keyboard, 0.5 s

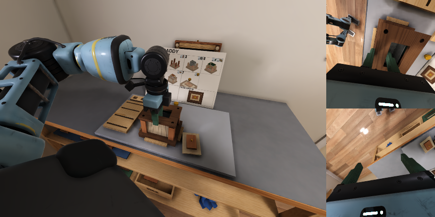R 301 151 23, 0 100 0, -77 0 64, 110. L -20 323 334, 0 100 0, 32 0 95, 33. Head 40 39. Camera 1290, 0 64 77, 100 0 0

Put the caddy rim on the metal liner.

L> f8 x9
